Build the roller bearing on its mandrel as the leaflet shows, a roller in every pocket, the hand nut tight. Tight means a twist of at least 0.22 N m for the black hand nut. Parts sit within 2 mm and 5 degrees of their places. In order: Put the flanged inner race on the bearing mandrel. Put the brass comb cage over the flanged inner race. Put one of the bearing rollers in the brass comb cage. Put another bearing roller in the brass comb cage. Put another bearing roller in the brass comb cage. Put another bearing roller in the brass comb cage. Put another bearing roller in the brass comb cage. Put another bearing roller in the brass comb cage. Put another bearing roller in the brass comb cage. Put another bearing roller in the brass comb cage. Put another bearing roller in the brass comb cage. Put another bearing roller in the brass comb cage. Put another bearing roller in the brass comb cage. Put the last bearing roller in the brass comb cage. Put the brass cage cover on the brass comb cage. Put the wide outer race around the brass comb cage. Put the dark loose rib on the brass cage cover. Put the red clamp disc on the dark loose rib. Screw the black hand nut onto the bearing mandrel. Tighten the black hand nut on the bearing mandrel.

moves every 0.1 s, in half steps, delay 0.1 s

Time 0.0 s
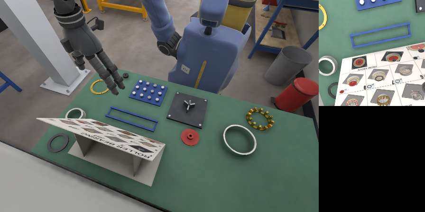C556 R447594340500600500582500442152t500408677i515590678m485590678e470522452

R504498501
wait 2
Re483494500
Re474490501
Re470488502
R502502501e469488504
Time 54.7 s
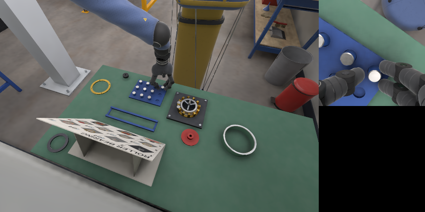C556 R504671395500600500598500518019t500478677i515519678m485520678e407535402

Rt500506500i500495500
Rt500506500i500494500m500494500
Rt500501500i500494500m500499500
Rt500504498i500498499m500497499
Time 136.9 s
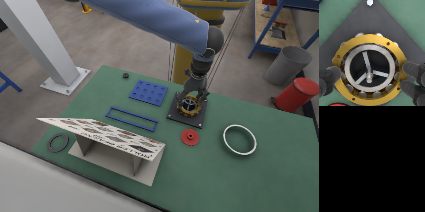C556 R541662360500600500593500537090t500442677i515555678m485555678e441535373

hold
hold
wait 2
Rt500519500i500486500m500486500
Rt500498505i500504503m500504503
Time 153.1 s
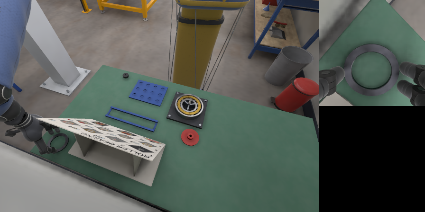C556 R375670312500600500467500594080t500448677i515550678m485550678e403527406

R504520508
R504514506
hold
hold
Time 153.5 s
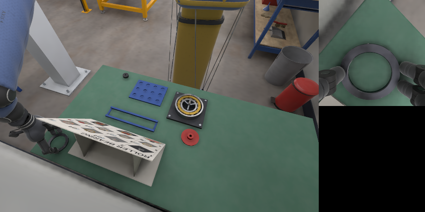C556 R375674313500600500467500594080t500448677i515550678m485550678e404529405

Rt500504500i500496500m500496500
Rt500512500i500488500m500488500
Ri500488500m500488500
Rt500512500i500501500m500501500
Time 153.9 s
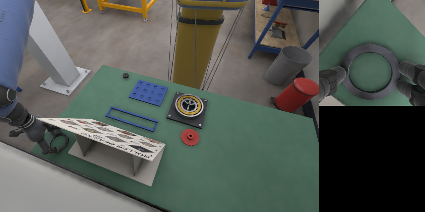C556 R375674313500600499467501594069t500454677i515545678m485546678e404528405

Rt500504499i500498499m500498499
R503500503t500514497i500490498m500490498
Rt500521494i500482497m500481497
Rt500524494i500480497m500480497
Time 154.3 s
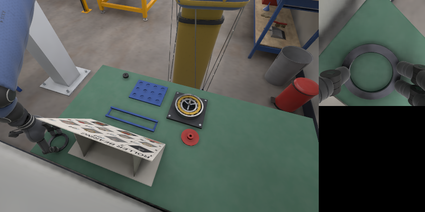C556 R375673313500600500467500594068t500455677i515545678m485546678e404529405

R503498503
R503486503
R504472508
R507450528500500500500
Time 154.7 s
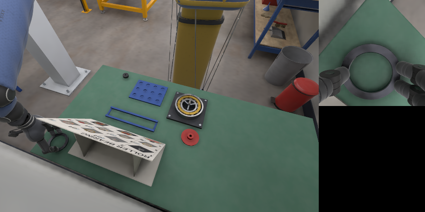C556 R375671313500600500467500594068t500455677i515545678m485546678e402527406

R513438553
R516446580
R521464601
R523474608
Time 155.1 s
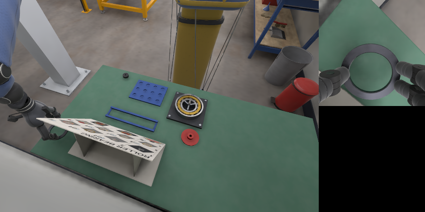C556 R378661330499600499467500594068t500455677i515545678m485546678e390517425

R526474605
R534474601e464482587
R545476599
R562476588
